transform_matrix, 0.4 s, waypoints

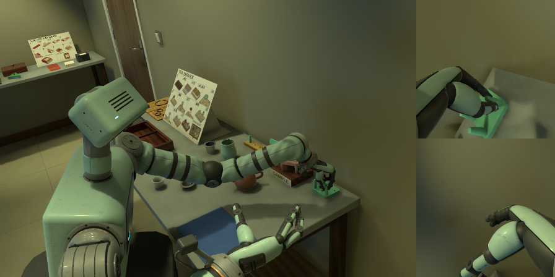R 425 -303 412, 30 94 17, 95 -30 -4, 81, tips 13 -10 103, 18 89 104, 3 90 105. L 734 217 43, 2 0 -100, -100 -3 -2, 0, tips 13 -30 105, 13 -49 105, 6 -37 56. Base. Camera 334 -787 802, 3 89 -45, 99 -10 -14
right matrix: -0.014 0.953 0.304 0.425 -0.178 -0.302 0.937 -0.303 0.984 -0.041 0.174 0.412; gripper: 0.081; thumb: 0.013 -0.010 0.103; index: 0.018 0.089 0.104; middle: 0.003 0.090 0.105
left matrix: 0.029 -0.999 0.020 0.734 -1.000 -0.029 -0.001 0.217 0.002 -0.019 -1.000 0.043; gripper: 0.000; thumb: 0.013 -0.030 0.105; index: 0.013 -0.049 0.105; middle: 0.006 -0.037 0.056
base: 0.000 0.000 0.000

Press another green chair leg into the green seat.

left matrix: 0.029 -0.999 0.019 0.733 -1.000 -0.029 -0.001 0.218 0.002 -0.019 -1.000 0.042; gripper: 0.001; thumb: 0.013 -0.029 0.105; index: 0.013 -0.050 0.105
